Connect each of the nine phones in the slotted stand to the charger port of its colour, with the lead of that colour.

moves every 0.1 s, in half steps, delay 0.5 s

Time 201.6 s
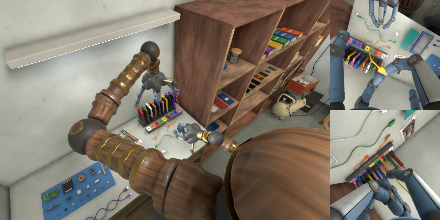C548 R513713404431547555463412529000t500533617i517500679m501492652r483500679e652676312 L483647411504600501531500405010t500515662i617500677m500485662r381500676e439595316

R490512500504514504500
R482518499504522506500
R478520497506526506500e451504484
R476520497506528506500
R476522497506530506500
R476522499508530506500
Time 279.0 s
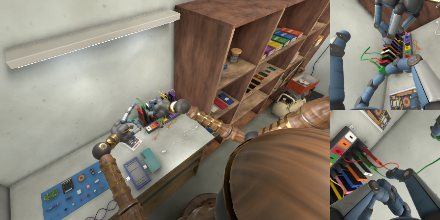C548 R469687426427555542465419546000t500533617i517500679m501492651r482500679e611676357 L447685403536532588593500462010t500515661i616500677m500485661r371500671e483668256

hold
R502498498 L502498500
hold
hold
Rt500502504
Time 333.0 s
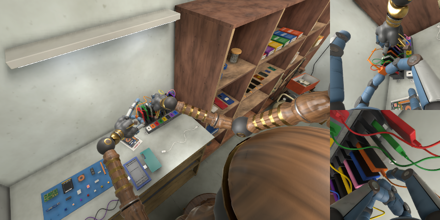C548 R471704462455561566465421550000t500533617i517500679m500492651r483500679e598667374 L451681406537531588592500461010t500515661i616500677m500485661r384500677e483668257

R537452426491474522500 L560522543482504509500e469484527
R537452426491472522500 L566524547482506509500e462480534
R535454426491472524500 L560522543484506509500e468480539
R535454430491474522500 L552520536486504509500e474482539
R529462441493478518500t500502504 L541514526488502507500
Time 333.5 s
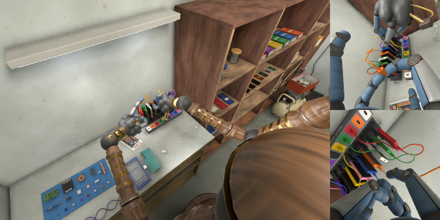C548 R480692443439558554467419549000t500533616i517500679m500492651r483500679e611675359 L456683410539537585591500458010t500515661i616500677m500485661r384500677e481667259

R520474457495484514500 L527508517492502504500
R511486478498490508500t500502505 L516502509
hold
hold
R502500498
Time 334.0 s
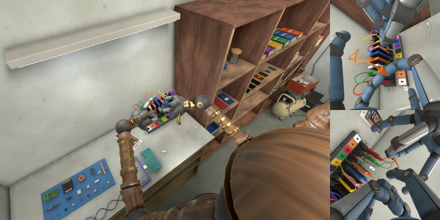C548 R489679423418548532471418549000t500533617i517500679m500492651r483500679e622680338 L471690422539553576589501454010t500515661i616500677m500485661r384500677e473663267

hold
R504498498
R504498498
Rt500502504 L504498496
hold
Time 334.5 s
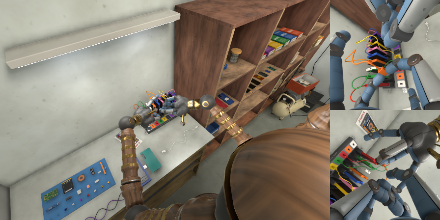C548 R490676419414544526472417548000t500533616i517500679m500492651r483500679e623680333 L473691423539555574588500453010t500515661i616500677m500485661r384500677e472662270

Rt500502505
R504498498
hold
R496502500
R480510503502502500500
R464518508 L502498500
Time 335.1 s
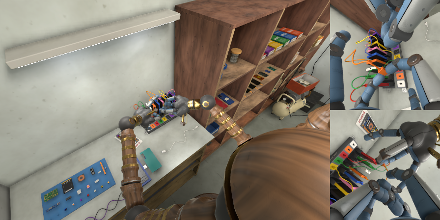C548 R491676418414544526472417548000t500533617i517500679m500492651r483500679e624680333 L474691423539555574588500453010t500515661i616500677m500485661r384500677e472662270

R455520512502504500500
R455522512t500502504
R461520510
R469516511t500502505
R478510507
R488506503
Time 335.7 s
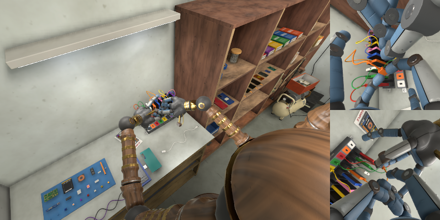C548 R485679420415544528472417548000t500533617i517500679m500492651r483500679e622680336 L474691423539555574588500453010t500515661i616500677m500485661r384500677e472662270

R498502500502500500500
hold
hold
hold
Rt500502504i481500491r520500490
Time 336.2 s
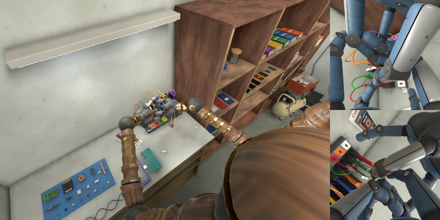C548 R475684423415544529473417548000t500533616i517500679m500492651r483500679e619679345 L473691423539555574588500453010t500515661i616500677m500485661r384500677e472662270

hold
Rt500502505i482500491r517500491
Ri480500487r521500486
Rr521500485
hold
hold
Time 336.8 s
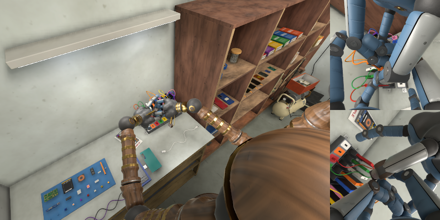C548 R475684423415544529473416547000t500533617i515500678m500492651r486500678e619679346 L474691423539555574588500453010t500515661i616500677m500485661r384500677e472662270

hold
Ri480499486
hold
hold
Lt500494496m500511492
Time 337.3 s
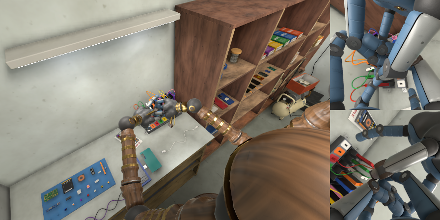C548 R475684423415544529473416547000t500533617i510500676m500492651r490500676e619679346 L473691423539555574588500453010t500515661i616500677m500485661r384500677e472662270

Lt500499500m500501500
Lt500501500m500499500
Lt500502500m500498500
Lt500502499m500498499
Lt500503499i502500499m500497499r498500499
Lt500507500i513500494m500493500r486500493
Lt500506501i517500491m500493501r480500489
Li521500488m500495502r480500488
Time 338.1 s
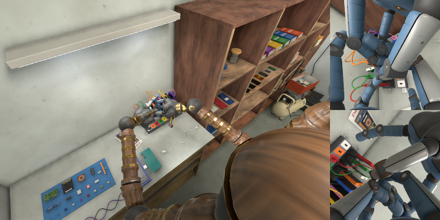C548 R475684423415544529473416547000t500533616i510500676m500492651r490500676e619679346 L473691423539555574588500453013t500516662i616500677m500484662r384500677e472662270

Lt500502501i518500488r484500489
Lt500501501i513500490m500499501r488500491
hold
Li504500496r496500496
Li505500496
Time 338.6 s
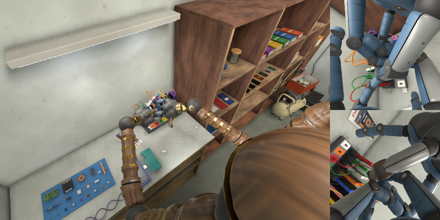C548 R475684423415544529473416547000t500533617i510500676m500492651r491500676e619679346 L473691423539555574588500453027t500524662i629500670m500477661r370500670e472662270

L500494494r497500497
L497484486r497500497
L491472474i501500499r497500497
L484464461500500502500r497500497
L476466453498504508500
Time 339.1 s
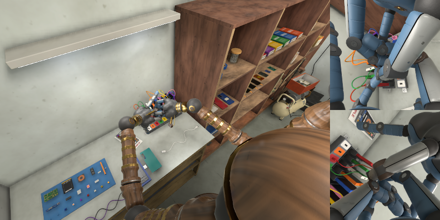C548 R475684423415544529473416547000t500533617i510500676m500492651r491500676e619679346 L473691423539555574588500453030t500525663i642500661m500476663r357500660e472662270

L468480445497510516500r497500497e473482469
R502506500502502498500 L459500434495518528500e466476464
R500522498504508496500 L451520426494524540500e462474460
R496542496506514494500 L447530424492528548500r497500497e462472456
R494558494510520490500 L446532419492528550500r497500497e466470454
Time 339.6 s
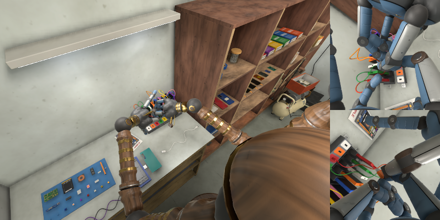C548 R475684423415544529473416547000t500533617i510500676m500492651r491500676e619679346 L470685416538556574589502453030t500525663i646500657m500476663r359500662e472662266

R494570494515526487500 L446532419492528550500r494500494e468470451
R494574494515528487500 L446534419490526550500e472470449
R494574496515526487500 L448534420490526550500e476470447
R494574496515526487500 L447534422490528548500e481470443
R492576500515526487500 L449532422490528548500e485470441
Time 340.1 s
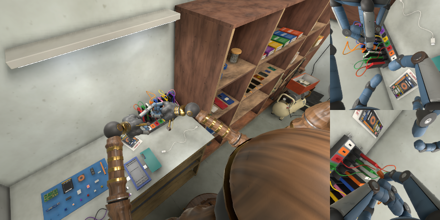C548 R474691423419546537473415546000t500533617i510500676m500492651r491500676e619679344 L457689397529571564573527437030t500525663i646500658m500476663r361500663e466658254

R490572508515524489500 L449532422492526548500e491470438
R491566522510518492500 L455530430492522542500
R492558540506512494500 L466522444492518534500
R494548548 L481512467495510522500
R494534544e472486543 L495504488
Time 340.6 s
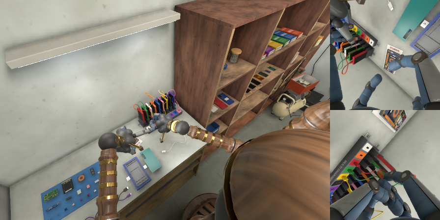C548 R472712422437548561473413541000t500533617i510500676m500492651r491500676e616679344 L441699374508584553536548420030t500525663i646500658m500476663r360500663e461651238

R499520530
R501506512 L504496500500500500500
R502500498
hold
hold
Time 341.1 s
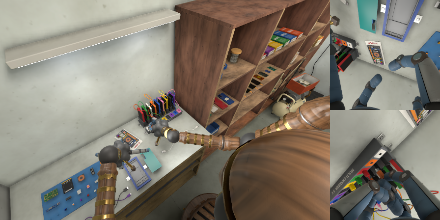C548 R469729431448546571472411537000t500533617i510500676m500492651r491500676e605675354 L430706360490586549507550414030t500525663i646500658m500476663r360500663e460645223

hold
hold
R502498502 L502498502
L502498502
hold
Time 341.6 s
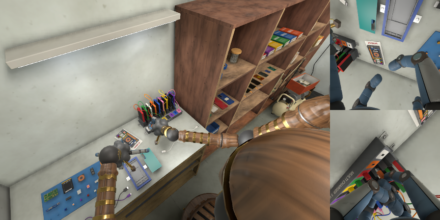C548 R468731434447547571472412538000t500533616i510500676m500492651r491500676e604674358 L430705359490586549506550414030t500525663i646500658m500476663r360500663e460645223

hold
R504508498502502502500
R504518498502504502500
R504518498
R504512500500502502500
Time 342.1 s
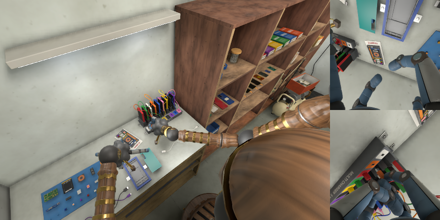C548 R468731434447547571472412538000t500533617i510500676m500492651r491500676e604674358 L430706360490587549507550414030t500525663i646500658m500476663r360500663e460645223

R504510500
R504510498
R504512496
R504512496
R504510498
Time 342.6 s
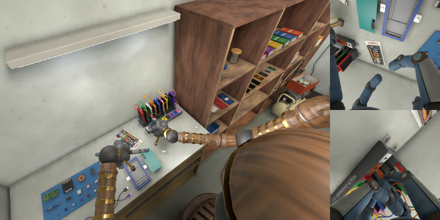C548 R468734434448546572474411538000t500533616i510500676m500492651r491500676e602673358 L430706360490587549507550414030t500525663i646500658m500476663r360500663e460645223

hold
hold
R504512498
R506518498
R506522496r520495486
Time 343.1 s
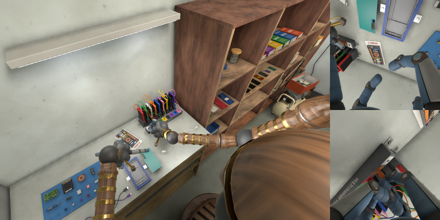C548 R468736434448545573475411538000t500533617i509503676m500492651r491504676e602673358 L430705360490587549507550414030t500525663i646500658m500476663r360500663e460645223

R506524496i481493487
R508526496
R508528498
R506522498
hold
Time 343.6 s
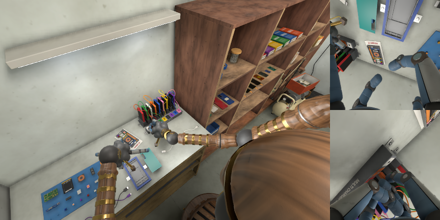C548 R468737434448545573475411537000t500533617i509506676m500492651r491506676e601673358 L430706360490587549507550414030t500525663i646500658m500476663r360500663e460645223

R506510500
R504502500
R504496500
R504492500
R504494500
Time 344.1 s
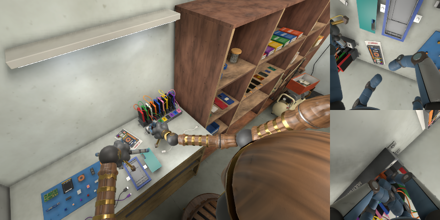C548 R468739434448544573475410537000t500533617i509509675m500492651r491509675e600673359 L430705360490586549507550414030t500525663i646500658m500476663r360500663e460645224

hold
hold
hold
Ri503499499r498500499
Ri511500501r489500501
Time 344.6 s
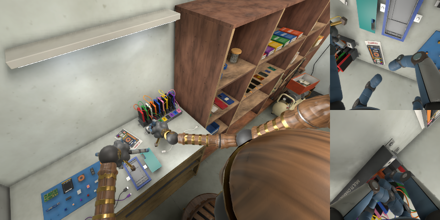C548 R468737434448545573475411538000t500533617i509502676m500492651r491502676e601673358 L430706360490587549507550414030t500525663i646500658m500476663r360500663e460645224

hold
Ri511500500r489500500
Ri505500502r491499503
Ri500500502r491498505
Rr495497505
Rt500502504i497500500r499496504
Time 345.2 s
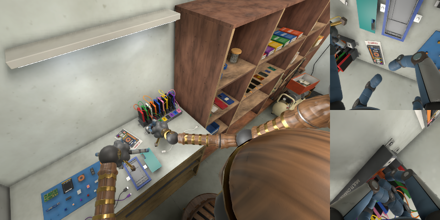C548 R468738434448546572474411538000t500533616i515501675m500492651r486501675e601673358 L430706360490587549507550414030t500525663i646500658m500476663r360500663e460645223

Rr501496503
Rt500502505r502495502
Rr502495500
Rr501495499
R504498498r497497498 Lt500497500m500502500
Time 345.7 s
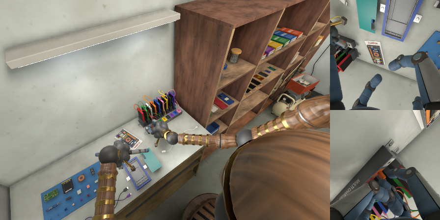C548 R468737434448546573474411538000t500533617i520501678m500492651r480502678e601673358 L430705360490587549507550414030t500525663i646500658m500476663r360500663e460645223

R513492489r491500500 Lt500496498i498500501m500505497r495500496
R519482477r489505500 Lt500498500i500500499m500502500r494500495
R528468465i499500500r497504501 Lt500496498i499500501m500506497r496500496
R536458460t500502504i498499501r503502501 Lt500493495i495500504m500511493r501500501
R539444472502500500500r506500501 Lt500501501i501500500m500499502r498500498
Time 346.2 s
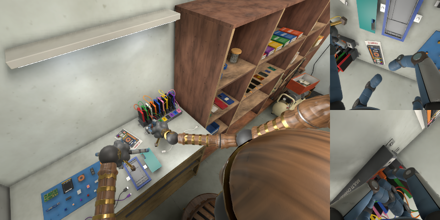C548 R468738434449546573474411538000t500533616i519501678m500492651r485498678e601673358 L430706360490587549507550414030t500525663i646500658m500476663r360500663e460645223

R537428488t500502505r505499501 Lm500495503
R536414506502500502500
R533406516504500502500
R533404520 Lm500499501r497500497
R535404520 L506500500
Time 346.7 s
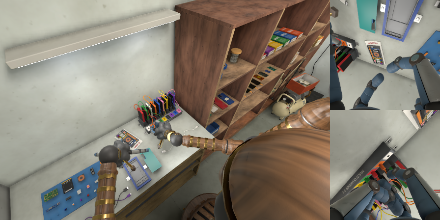C548 R475730426448546572474411538000t500533617i518500678m500492651r479501678e609677350 L430706360490587549507550414013t500517659i643500660m500485658r356500660e460645223

R535402518504500502500 L522504507496500500500
R535404518 L541508516492500498500
R537404522502500502500t500502504 L563514525490500498500
R537406524502498502500 L579520534486500497500
R541412528t500502505 L588524536484500497500
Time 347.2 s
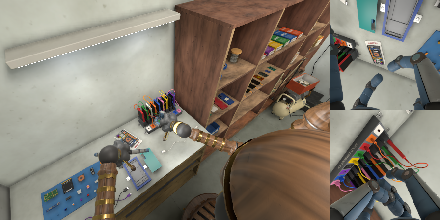C548 R484706429448545572474411537000t500533617i517500679m500492651r482500679e618679340 L430706360490587549507550414025t500522663i646500658m500478663r356500660e460645223

R546416536502500500500 L590524536484500497500
R552420542 L590524536484500497500
R554424544 L590524536484500497500
R554426546 L590524536486500497500
R556424549 L588524536486500497500e510516581
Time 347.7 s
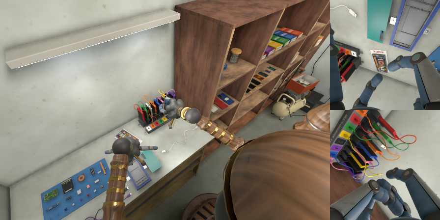C548 R493680434446543572475410534000t500533617i517500679m500492651r482500679e620680337 L445710366492591541508541409025t500522663i646500658m500478663r357500660e460648232

R556426547 L583532534482500497500e510512587
R556426547t500502504 L575542531480500497500e516512589
R554426546 L563558527476500495500e520510589
R552428546t500502505e497488562 L549566520474500495500e520504589
R542442536 L535560514478500495500
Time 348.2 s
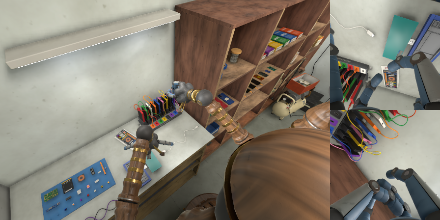C548 R507659446446542573475409534000t500532617i517500679m500492651r482500679e620679342 L469717376495596527509528404025t500522663i646500658m500478663r357500660e462655251

R533458526 L522544509484500497500
R518476509 L510522502492500500500
hold
hold
hold
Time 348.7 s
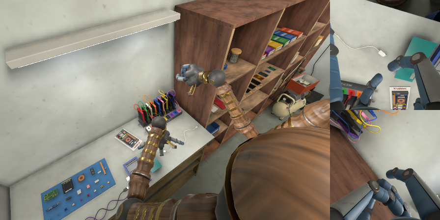C548 R521639460446542573475409534000t500533617i517500679m500492651r482500679e618677354 L486733383499600505510505401025t500522663i646500658m500478663r357500660e466657275

Rt500502504
hold
R500500500t500502505
L500500498
hold
